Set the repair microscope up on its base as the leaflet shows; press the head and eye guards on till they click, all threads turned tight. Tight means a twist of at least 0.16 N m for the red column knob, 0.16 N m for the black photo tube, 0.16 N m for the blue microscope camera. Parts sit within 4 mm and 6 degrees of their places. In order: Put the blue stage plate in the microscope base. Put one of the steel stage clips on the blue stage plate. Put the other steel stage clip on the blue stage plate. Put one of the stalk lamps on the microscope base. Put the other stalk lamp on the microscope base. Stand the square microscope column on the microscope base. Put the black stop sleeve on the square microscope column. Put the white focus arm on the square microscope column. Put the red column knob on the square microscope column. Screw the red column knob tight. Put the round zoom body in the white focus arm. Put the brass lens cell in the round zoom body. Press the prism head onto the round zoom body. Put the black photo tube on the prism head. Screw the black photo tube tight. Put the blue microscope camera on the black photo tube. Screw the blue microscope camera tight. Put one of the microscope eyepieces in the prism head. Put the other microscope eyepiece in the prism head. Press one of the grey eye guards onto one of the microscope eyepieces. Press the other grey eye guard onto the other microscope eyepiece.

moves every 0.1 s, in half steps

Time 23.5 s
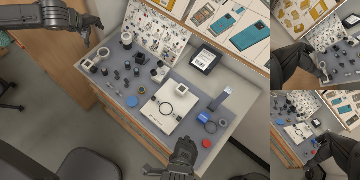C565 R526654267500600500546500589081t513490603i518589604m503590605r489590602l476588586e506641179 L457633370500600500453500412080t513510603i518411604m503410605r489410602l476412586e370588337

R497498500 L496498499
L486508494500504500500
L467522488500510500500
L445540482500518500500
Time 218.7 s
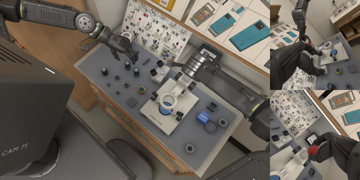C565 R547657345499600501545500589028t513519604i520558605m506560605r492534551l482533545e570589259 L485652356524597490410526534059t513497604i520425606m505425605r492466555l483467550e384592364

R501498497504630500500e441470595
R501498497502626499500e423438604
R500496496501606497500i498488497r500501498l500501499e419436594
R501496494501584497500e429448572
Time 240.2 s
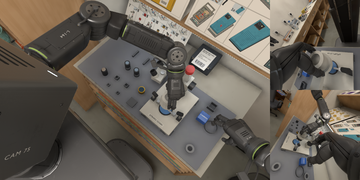C565 R563652284489597523459474588045t512511604i520568605m505568605r492534555l482533550e566592185 L528676324498600503494497600069t512501604i520418605m505420606r492466551l482467546e462608363

L497458499i500504500r500500502l500500501
L490446506i500502500r500500502l501500501e495468510
L481446514e482466516
L460454531l500500501e459468525
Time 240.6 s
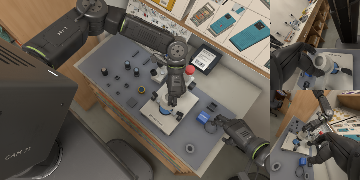C565 R563652284489597523459474588045t512511604i520568605m505568605r492534555l482533550e566592185 L527670324498600503494497600064t512499604i520422605m505422606r492466554l482467548e460604365

L445468548r500500501l500500502e445478529
L432490561497502499500e427492530
L423512566e425502527
L421542567497502499500
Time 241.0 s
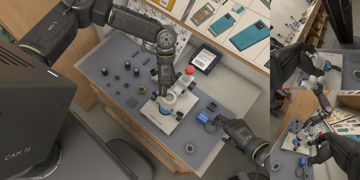C565 R562652284489597523459474587045t512511604i520568605m505568605r492534555l482533550e566592185 L517666334499600502495498600064t512499604i520422606m505422606r492466556l482467550e449601370

L424568568
L432590561
L437604555499500498500
L447616544e477554493
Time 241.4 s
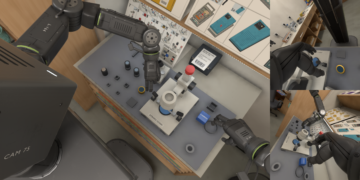C565 R562652284489597523459474588045t512511604i520568605m505568605r492534555l482533550e566592185 L507677344499600501495499600064t512499604i520422606m505422606r492466556l482467550e439608372

L458620535499502498500e492556486
L470612523e506556482
L479598515e514556480
L488578507e515544482
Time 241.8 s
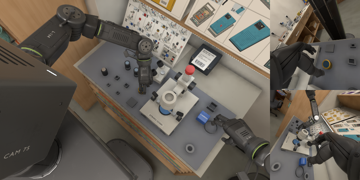C565 R562652284489597523459474588045t512511604i520568605m505568605r492534555l482533550e566592185 L500699350499600500496500600064t512499604i520422606m505422606r492466556l482467550e439618370

L492558502e514532484
L496534500
L496516500499500498500
L497504499
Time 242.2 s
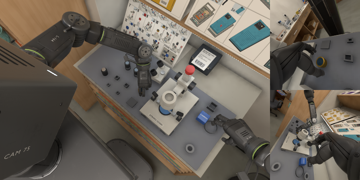C565 R563652284489597523459474588045t512511604i520568605m505568605r492534555l482533550e566592185 L499706350499600500496500600064t512499604i520422606m505422606r492466556l482467550e440622368

hold
hold
hold
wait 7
L499510498t500494500i500504500m500505500
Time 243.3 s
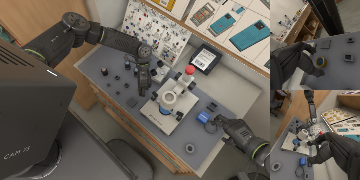C565 R562652284489597523459474588045t512511604i520568605m505568605r492534555l482533550e566592185 L499707350500600499496501600064t512499604i520422606m505422606r492466556l482467550e440622367

L499522498
L499528498503500501500t500494500i500504500m500505500
L497524499t500495500i500504500m500505500
L497514499t500495500i500504500m500505500
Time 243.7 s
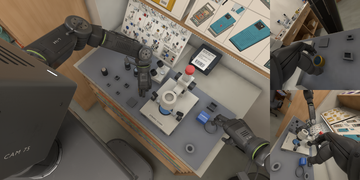C565 R563652284489597523459474588045t512511604i520568605m505568605r492534555l482533550e566592185 L499711350500600500496500600051t512492604i520428606m505429606r492466556l482467550e441625366

L497506499t500495500i500504500m500505500
Lt500495500i500504500m500505500
Lt500496500i500505500m500505500
Lt500496500i500505500m500506500
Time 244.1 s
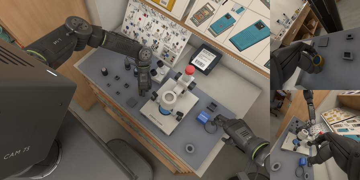C565 R562652284489597523459474588045t512511604i520568605m505568605r492534555l482533550e566592185 L499711350500600501496499600040t512487604i520433606m505435606r492466556l482467550e442625366

Lt500496500i500505500m500506500
Lt500496500i500505500m500506500
Li500505500m500506500
Lt500496500i500506499m500501499
Lt500501500i500506500m500500499
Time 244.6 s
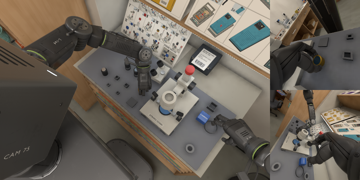C565 R562652284489597523459474588045t512511604i520568605m505568605r492534555l482533550e566592185 L499711350500600501496499600032t512484604i520439605m505440606r492466556l482467550e442625366

Lt500496500i500502500m500504499
Lt501489498i500504499m500508498r500500498l500500498
Lt501486497i499504498
Lt502485497i499506499m500507498r500500497l501500498
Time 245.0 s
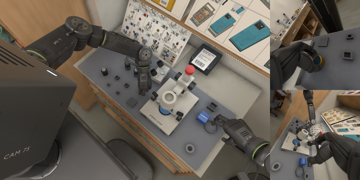C565 R563652284489597523459474588045t512511604i520568605m505568605r492534555l482533550e566592185 L499711350500600501496499600030t512484604i520440605m505442605r492466554l482467549e442625366

Lt501485497i499507499l501499498
Lm500508498r500500498
L499486498t501484496i499507498m500508497r500500498l500500498
L499462498r500500498l500500498
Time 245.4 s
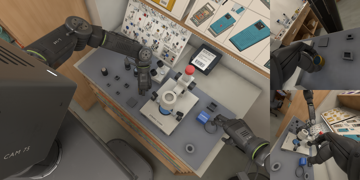C565 R562652284489597523459474588045t512511604i520568605m505568605r492534555l482533550e566592185 L499711350500600501496499600029t513483604i520441606m506442605r492466552l483466547e442625366

L505434492
L512408485r500500498l500500498e489446523
L520392476501500497500e496438524
L530382468t501482496i499508498m499509497r500500498l500499498
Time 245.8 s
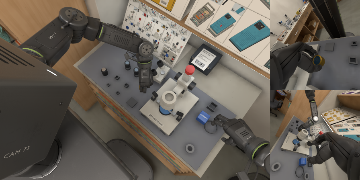C565 R562652284489597523459474588045t512511604i520568605m505568605r492534555l482533550e566592185 L501700349500600501496499600029t513483604i520441605m506442605r492466550l482466545e439617370

L539378460t501480495i499509498m499510496r500499498
L545380454500502500500i499510498m499511496
L552386447l500499499e539448502
L558394441502502499500r500499499e552450496
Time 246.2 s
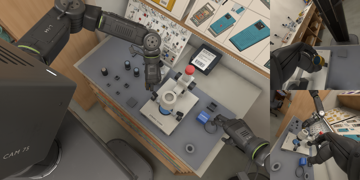C565 R562652284489597523459474588045t512511604i520568605m505568605r492534555l482533550e566592185 L509677341501600502496498600029t512483604i520441605m505442605r492466548l482465543e442607372

L565408434t502479495e564456489
L568430430e568472482
L566456431e570484476
L559480440502500499500
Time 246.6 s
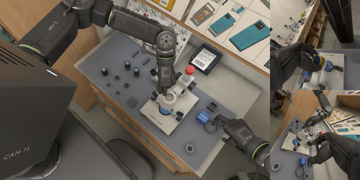C565 R563652284489597523459474588045t512511604i520568605m505568605r492534555l482533550e566592185 L521665330501600503497497600028t513483604i520441605m505442605r492465547l482465543e453601369

L546498453
L531516470
L516520483
hold
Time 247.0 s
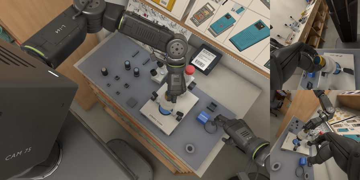C565 R563652284489597523459474588045t512511604i520568605m505568605r492534555l482533550e566592185 L527666323501600504497496600028t513483604i520441605m505442605r492465547l482465543e460603365

hold
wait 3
L497500499
hold
hold
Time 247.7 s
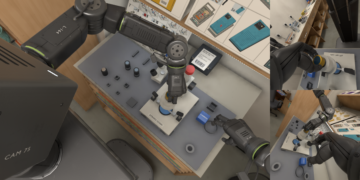C565 R563652284489597523459474588045t512511604i520568605m505568605r492534555l482533550e566592185 L528667323502600504497496600028t513483604i520441605m505442605r492465547l482465543e461603365

hold
hold
Lt501479494r499499500
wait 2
L496500500
L496500500498500501500
L496502500
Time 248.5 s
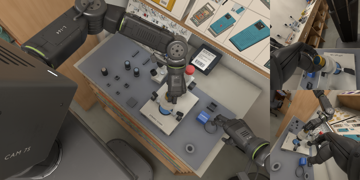C565 R563652284489597523459474588045t512511604i520568605m505568605r492534555l482533550e566592185 L528667323502600503497497600028t512483604i520441605m505442605r491464547l482465543e461603365

L496504500
L496506500
L497506502
L498506501
